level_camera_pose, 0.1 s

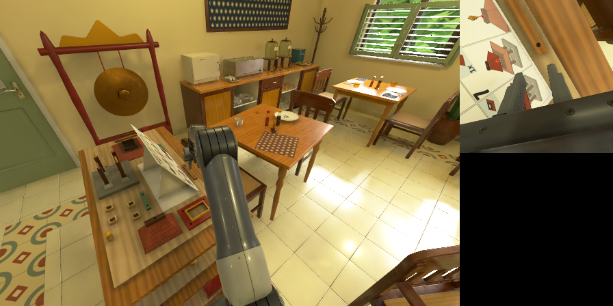R -179 591 700, -20 96 19, 92 12 37, 33. Base. Camera 719, 0 59 81, 100 0 0
R455648425480596519592512537033 B500500500

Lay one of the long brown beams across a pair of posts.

R450654434476595520586511551033
